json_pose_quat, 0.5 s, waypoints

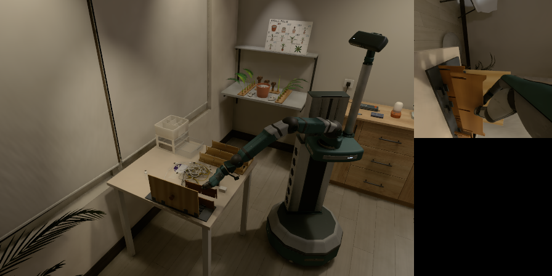R 350 -786 121, -26 -69 -67, 89 -44 11, 0, tips 15 39 124, 17 53 126, 6 44 66. Base. Camera 1568 -772 1151, -86 0 -51, 1 100 0
{"arm": {"position": [0.350, -0.786, 0.121], "rotation": [0.253, 0.789, 0.462, -0.316], "gripper": 0.000, "thumb": [0.015, 0.039, 0.124], "index": [0.017, 0.053, 0.126], "middle": [0.006, 0.044, 0.066]}, "base": [0.000, 0.000, 0.000]}

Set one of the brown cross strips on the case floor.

{"arm": {"position": [0.331, -0.776, 0.175], "rotation": [0.252, 0.794, 0.454, -0.316], "thumb": [0.016, 0.050, 0.120], "index": [0.019, 0.041, 0.121], "middle": [0.006, 0.045, 0.063]}, "base": [0.000, 0.000, 0.001]}
